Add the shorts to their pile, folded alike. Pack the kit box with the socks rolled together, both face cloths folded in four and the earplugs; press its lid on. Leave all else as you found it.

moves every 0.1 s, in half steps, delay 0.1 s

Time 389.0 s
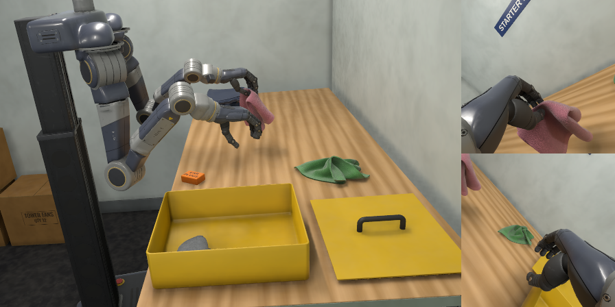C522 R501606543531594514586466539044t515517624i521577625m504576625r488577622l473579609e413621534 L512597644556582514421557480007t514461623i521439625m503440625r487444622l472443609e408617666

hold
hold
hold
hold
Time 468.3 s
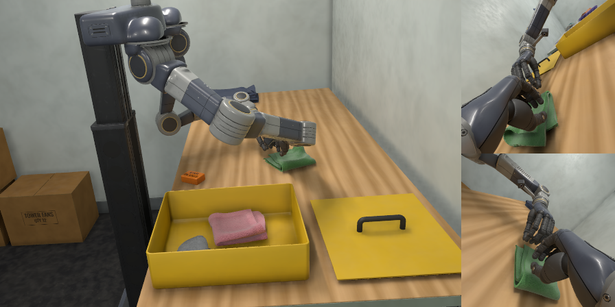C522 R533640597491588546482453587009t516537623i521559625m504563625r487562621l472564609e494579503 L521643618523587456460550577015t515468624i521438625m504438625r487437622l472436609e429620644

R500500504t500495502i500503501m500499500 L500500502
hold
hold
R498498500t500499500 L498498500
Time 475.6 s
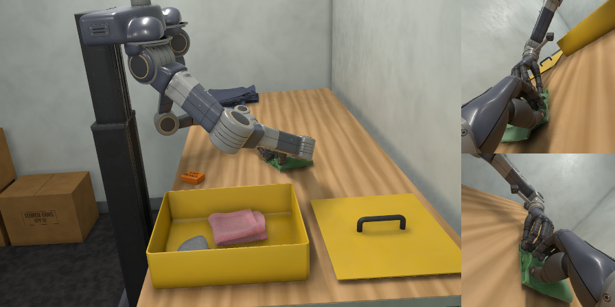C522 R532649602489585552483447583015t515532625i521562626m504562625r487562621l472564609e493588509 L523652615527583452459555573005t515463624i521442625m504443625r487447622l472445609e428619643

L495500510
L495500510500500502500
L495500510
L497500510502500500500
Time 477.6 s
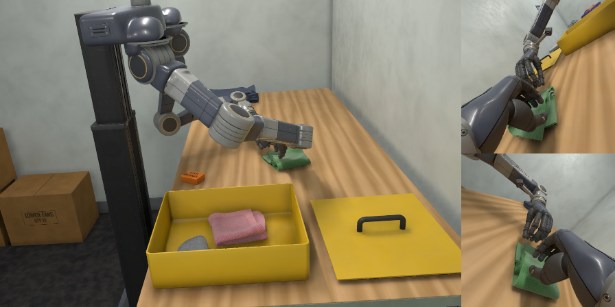C522 R531642600491587548485451586015t515532624i521562626m504562625r487562621l472564609e493582504 L519643626524587457458549576019t515470624i521437625m504436625r487436622l473434609e428620642

R493490486496506498500 L506484530
R495490486496504498500 L506484530502502500500t500503500i500497500m500497500r500497500l500497500
R493490486496504500500 L504484530502502500500
R493490488496506500500 L504484528t500503500i500497500m500497500r500497500l500497500
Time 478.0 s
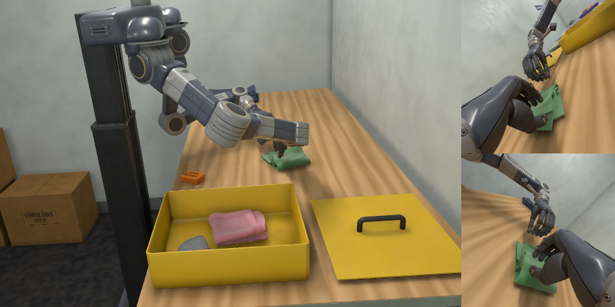C522 R531640597494589546488454588015t515532624i521562626m504562625r487562621l472564609e491579500 L521640633523588458458548577025t515473624i521433625m504433625r487432622l473431609e433621645

R493490488496506500500 L506486528502502502500
R493490488498504498500 L506486528
R496494492 L503490518500502500500
R498498496500502500500
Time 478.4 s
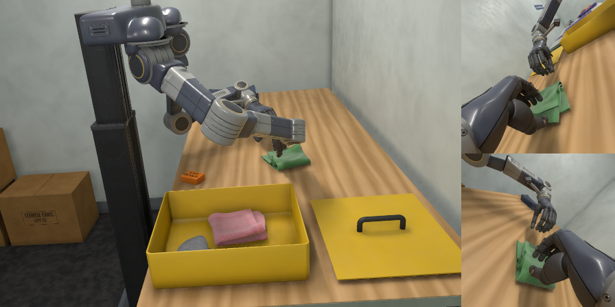C522 R530638594496590544491456589015t515532624i521562626m504562625r487562621l472564609e489577496 L522637638522588458459547578030t515475624i521431625m504431625r487430622l473428609e438621647

L498500500
hold
R498498502498500500500t500499500i500501500m500501500r500501500l500501500
R502498508496506500500 L499498510502494502500
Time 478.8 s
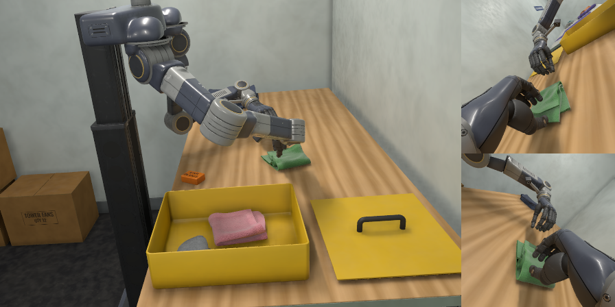C522 R530638594496590544492456589015t515532624i521562626m504562625r487562621l472564609e489577495 L522637639522588458459547578030t515476624i521431625m504431625r487430622l473428609e439621648

R505496514494512500500t500498500i500502500m500502500r500502500l501502500 L499496520502488502500t500501500i500499500m500499500r500499499l500499500
R507496516492514500500 L502494526502486502500
R507496516490514501500t500498500i500502500m500502500r500502500l500503500 L502494526504484502500t500502500i500498500m500499500r500499500l500499500
R507496518492516500500r500502500 L502494526504484502500i500499500m500499500l500499500
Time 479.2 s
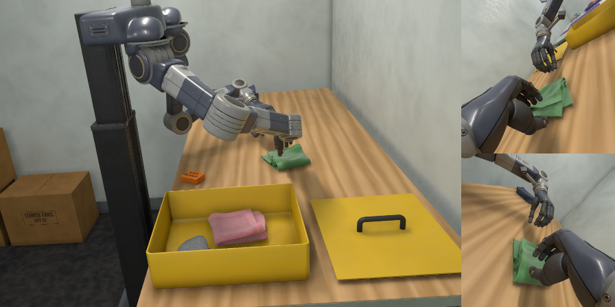C522 R531638596499592539500461592019t515530624i521564626m504564625r487564622l473566609e491574495 L523636643524589462452545575031t515476624i521430625m504430625r487429621l472427609e438621647

R509494520492518500500t500497500i500502500m500502500r500503500l500503500 L502494526502484502500i500499500m500499500r500499500l500499500
R509496521490518501500t500498500m500502500r500502500 L504494528502482502500l500499500
R509498523490518501500t500497500i500503500m500503500r500503500l500502500 L506494528504482504500t500501500i500499500m500499500r500499500l500498500
R509498525490518501500l500502500 L506496528504482504500i500499500m500499500r500499500
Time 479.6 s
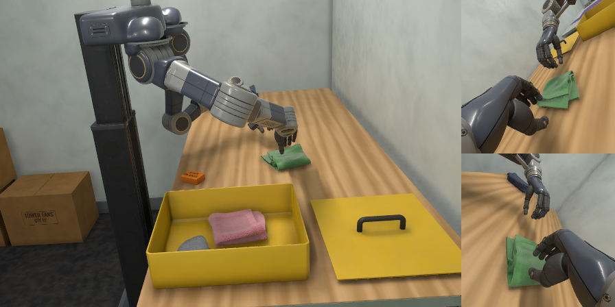C522 R534637600503595532512467594024t515527624i521566626m504567625r487567622l473569609e496567497 L524635649527591467442542569034t515477624i521429625m504429625r487428621l472426609e437621646

R511498525490518501500t500497500i500503500m500503500r500502500l500503500 L506496528504482502500t500502500i500498500m500498500r500498500
R511498525490520501500 L506496528504482502500i500499500
R514498527490520501500t500498500i500502500m500502500r500502500l500502500 L506496528504480504500i500499500l500499500
R514498529490520503500 L506498526504480504500
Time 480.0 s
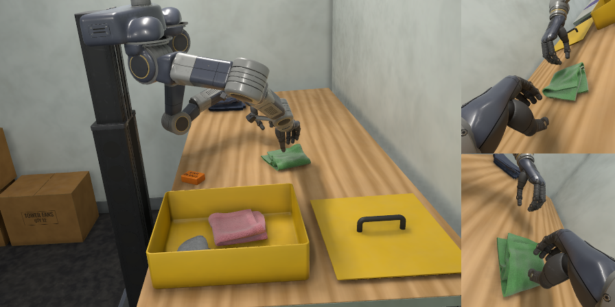C522 R537637606506597524527475593030t515524624i521569626m504570625r487570622l473572609e505555505 L526634656529592474431539562037t515479624i521427625m504427625r487426621l472425609e437621646

R514500529490520505500t500498500i500502500m500502500r500502500l500502500 L508500526504480506500t500502500i500499500m500499500r500499500l500498500
R516502529490520505500 L509498525504482506500l500499500
R516502531492522504500t500497500i500502500m500502500r500502500l500502500 L511498525502482506500i500499500m500499500r500499500l500499500
R516504533492522504500 L513498523502482508500i500499500m500499500
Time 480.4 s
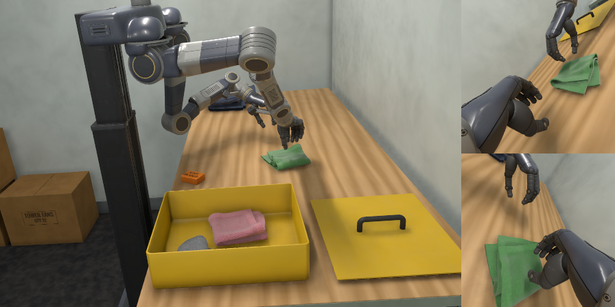C522 R541638612506598516541483589034t515522624i521571626m504572625r487572622l472574609e513540523 L528634662528594481422534552040t514481624i521426625m504426625r487425621l472423609e437621646

R516504531492520504500t500498500i500502500m500502500r500502500l500502500 L513500521504482508500t501501500i500499500m500499500r500499500l500499500
R514504527492516504500 L513498517504484506500i500499500
R513502521494514502500r500501500 L511498513502488504500
R511502519496512502500t500498500i500501500m500501500r500502500l500502500e499494544 L509500512502490504500t500501500i500499500m500499500r500499500l500499500
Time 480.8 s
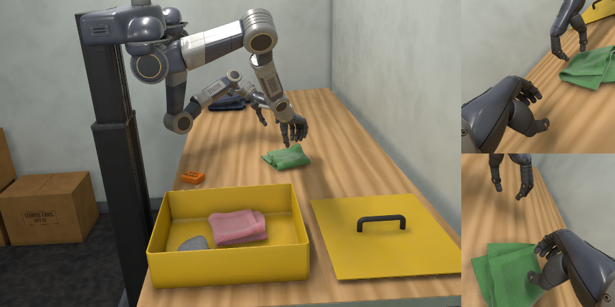C522 R544639618504599510554489583038t515520624i521574626m504574625r487574622l472576609e515531543 L531635667525596486414529542041t515481624i521425625m504425625r487424621l472423609e438621647

R509504518496512502500e500506528 L509500510502490504500
R509504520494512502500r500501500l500501500e500508528 L511498509502490504500
R509504521494512504500t501499500i500502500m500501500r500501500l500501500e500508530 L511498511502488504500t500501500i500499500r500499500l500499500
R513506525494514504500e498508534 L513500513502486504500
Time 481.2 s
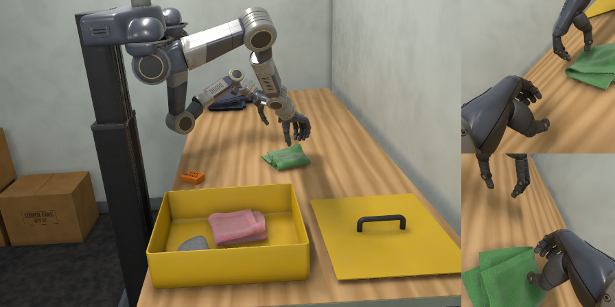C522 R547640623503600506562494578041t514519624i521574626m504575625r487575622l472577609e515530551 L533635669523597489410525535043t515482624i521424625m504424626r487424621l472422609e440622649

R516508527494516504500t500499500m500502500r500501500l500501500e498514538 L515502515504486506500t500501500m500499500
R514510529494518504500t500498500r500501500l500501500e496516540 L517502515504486506500
R516508529494518504500i500501500r500501500l500501500e496520542 L519500513502484506500t500501500i500499500r500499500l500499500
R514508529494516504500m500501500r500501500l500501500e496522536 L517500511502486506500
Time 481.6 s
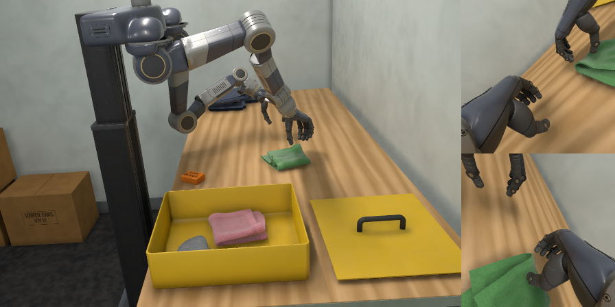C522 R551642629500600501571499570044t515517624i521576626m504577625r487577622l472579609e514533559 L537635673520598494406521526045t515483624i521423625m504423626r487423621l472421610e442622650

R514506527494514502500r500501500l500501500e501534520 L517500511504488504500
R509506518496510502500 L510500507502490502500
hold
hold
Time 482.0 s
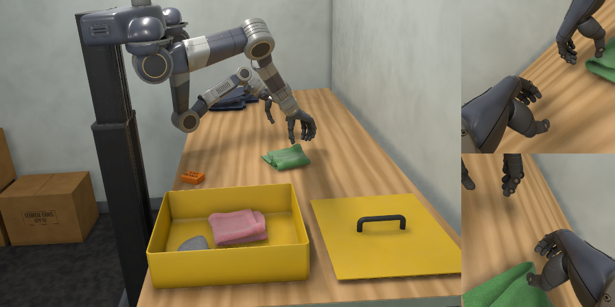C522 R553644634497600498577504563045t515517624i521577626m504577625r487578622l472579609e514538564 L540636675517598496403517518045t515483624i521423625m504423626r487422621l472420610e445621652

hold
hold
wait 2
R498498496
hold
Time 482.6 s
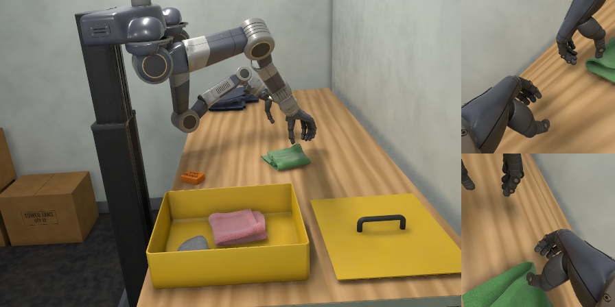C522 R553644634497600498577504563045t515517624i521577626m504577625r487578622l472580609e514539564 L540636675517598497403518518045t515483624i521423625m504423626r487422621l472420610e445621652

hold
R496506492500504500500
R495512488500510500500e502512498
R495514488500512500500e504518492
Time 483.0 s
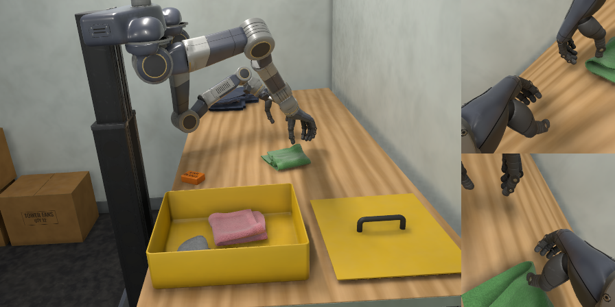C522 R553644633497600498578504563045t515517624i521577626m504577625r487578622l472580609e514538564 L540636675517598497403518518045t515483624i521423625m504423626r487422621l472420610e445621652

R497514486498512500500e504520496
R497514486500512500500e504520496
R497514488500512500500e504522492
R498514492500508500500e503524490
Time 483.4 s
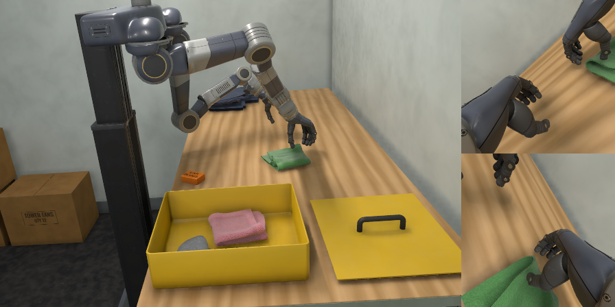C522 R553647631497600498583504555045t515517624i521577626m504577625r487578622l472580609e514542563 L540636675517598497403518518045t515483624i521423625m504423626r487422621l472420610e445622652

R498512496e502520496
R498512498500500500500e502520496
R498512498t500501500i500499500r500497500l500497500e502524492
R498506496t500506500i500496500m500498500r500493500l500493500e501516490
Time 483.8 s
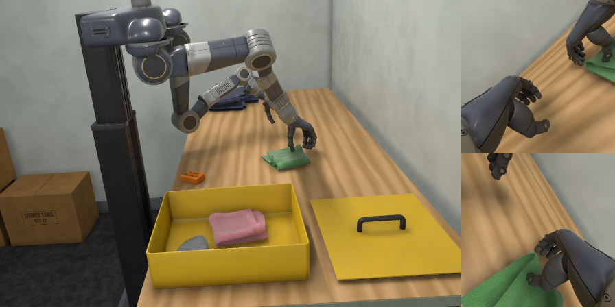C522 R553651630496600498585504552045t515517624i521577626m504577625r487578622l472580609e515546561 L540636675517598497403518518045t515483624i521423625m504423626r487422621l472420610e445622652

R496500496500500500500t500503501m500496500r500497500l500498500e501510490
R494500494t500504500m500498500r500496500l500496500e501510486
R492500496t501510498i500494499m500496499r500496500l500496500e501514486 Le500502506
R494500496500500502500t500501500i500498500m500499500e501512488
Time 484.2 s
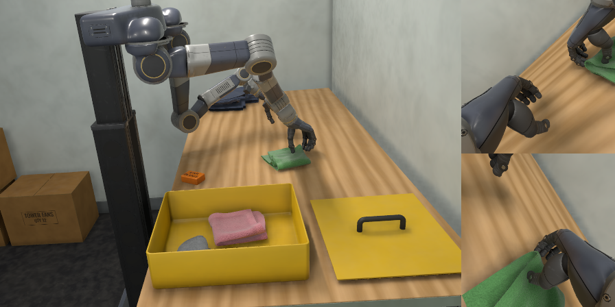C522 R553652630496600497585505552038t515521625i521573626m504574625r487573622l472575609e515549558 L540636675517598496403518518045t515483624i521423625m504423626r487422621l472420610e445621652

R494500496t500506499i500496499m500498499r500496500l500496500e501512490
R494498496t501511498i500493499m500496500e501512490
R492500496498500500500t501518496i500490498m500494499r500498500l500497500e499512488
Rt501515496i500491498m500494499r500498500e499514490 Le502500502
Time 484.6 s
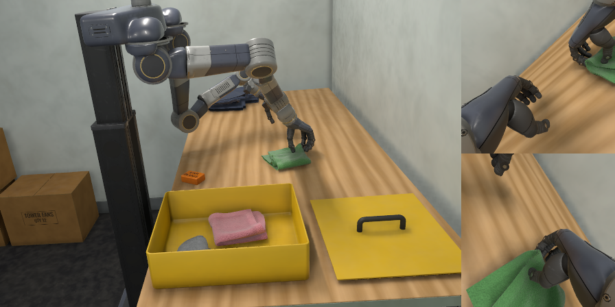C522 R552652629495600497585506552026t515528623i521567625m504571625r487567622l472569609e516551556 L540636675517598497403518518045t515483624i521423625m504423626r487422621l472420610e444622653

R496498496500500502500t501511497i499493499m500495499r500496500l501496500
R494500494t501507498i499495499m500495499r500495500l501496500e501514490
R494498496500500502500i500495499r500496500l500496500e499510486
R494500496498500502500t501507498i500494499m500497500r500496500l500496500e500512496
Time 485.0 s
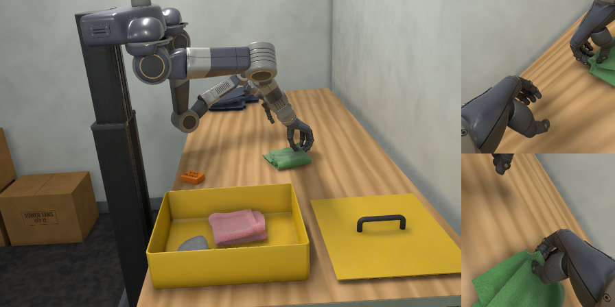C522 R551651629494600496585507552006t516541621i520560624m504564624r487563622l473565609e516553553 L540636675517598497403518518045t515483624i521423625m504423626r487422621l472420610e444622653

R494498496i500493498m500497500e500504498
R494500496498500502500t500508497r500498500l500498500
R496498494t500509497i500492498m500497500r500498500l500498500
R494498496498500504500
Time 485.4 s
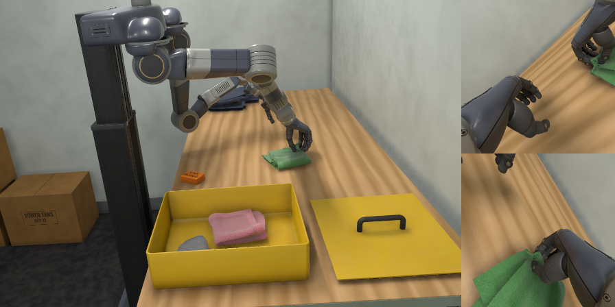C522 R550652628492600495585509552004t516541621i521559624m504561624r487559622l473561609e516554553 L540636675517598497403518518045t515483624i521423625m504423626r487422621l472420610e444621653

R494498496498500504500r500498500l500498500
R496500498498500504500t500510496i499491497m500496499r500498500l500498500
R496500498498500502500
Rt500511496
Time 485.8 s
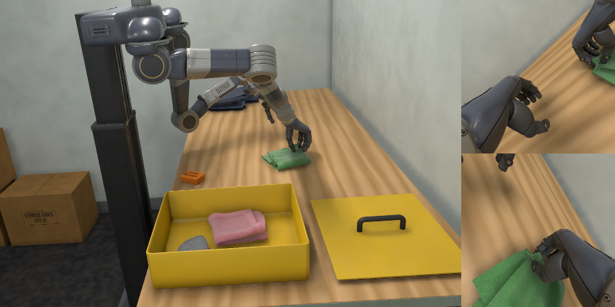C522 R549652628489599494585512552003t517541622i521559625m504560624r487557622l472559610e516554553 L540636675517598497403518518045t515483624i521423625m504423626r487422621l472420610e444621653

Ri500490497r500499500l500499500
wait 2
Rt501512496m500496499r500499500
hold
R498498498i499490497l500499500
Rt500512495i499489496r500499500
Rt500513495m501495498l500499500
R498494496500498500500r500499500l500499500
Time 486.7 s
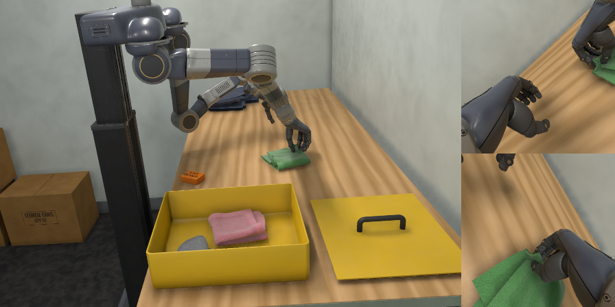C522 R549652628489599493585513552003t516541622i521559625m504559625r487555622l472557609e516554553 L540636675517598497403518518045t515483624i521423625m504423626r487422621l472420610e444621653

R498486494502496498500
R498480492504494496500
R498480492504494494500
R496480494504494494500
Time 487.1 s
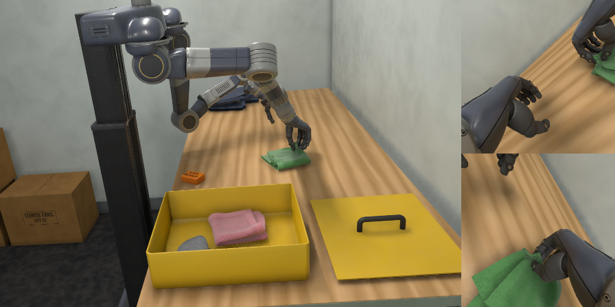C522 R549649627491599494583510555003t517541622i521559625m504559624r487554622l472556609e516553550 L540636675517598497403518518045t515483624i521423625m504423626r487422621l472420610e444621653

R496478494504492494500e501480484
R498478494504492496500
R498480494504494496500
R498484494504494496500
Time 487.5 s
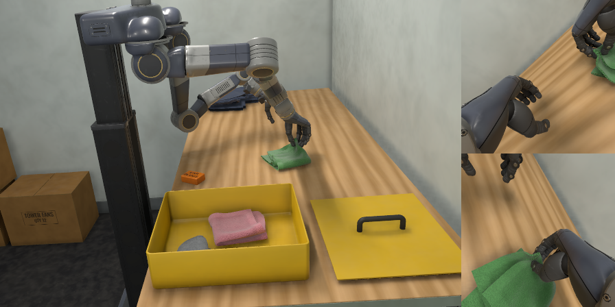C522 R549644626496600497580506559002t517541622i521559625m504559624r487554622l472556609e517549547 L540636675517598497403518518045t515483624i521423625m504423626r487422621l472420610e444621652

hold
R498498498
hold
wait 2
R500492494500496498500
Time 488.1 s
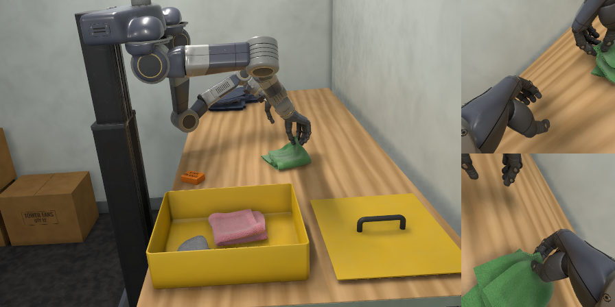C522 R549643626497600498579504561002t517541622i521559625m504559624r487554622l472556609e517548545 L540636675517598497403518518045t515483624i521423625m504423626r487422621l472420610e444621652

R503486488502490498500
R505484484504488498500
R505484484504488498500
R503484484502486498500
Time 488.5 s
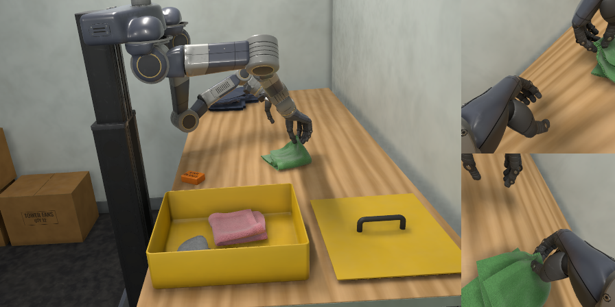C522 R550641624498600499576502565002t517541622i521559625m504559624r487554622l472556609e517546542 L540636675517598497403518518045t515483624i521423625m504423626r487422621l472420610e444621652

R505484484502486498500
R503484484502484498500e496498470
R503484482504484498500e496502468
R503484482504484498500e496498474
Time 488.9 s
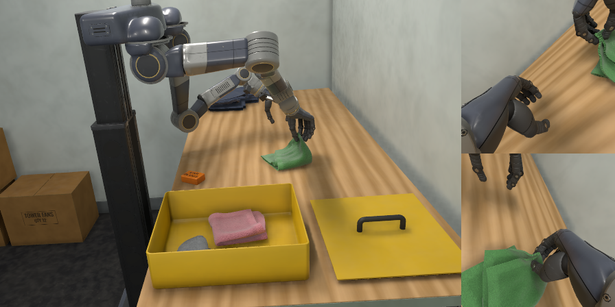C522 R551637621500600500568500573002t517541622i521559625m504559624r487554622l472556609e516544537 L540636675517598496403518518045t515483624i521423625m504423626r487422621l472420610e444621653

R505484480504484496500m500496499e497492478
R503486480502484496500e495494476 Le502504502
R501486480504484498500t500513495e494500474 L498500498
R501486478504484498500i500488496r500499500 L501502488500496502500
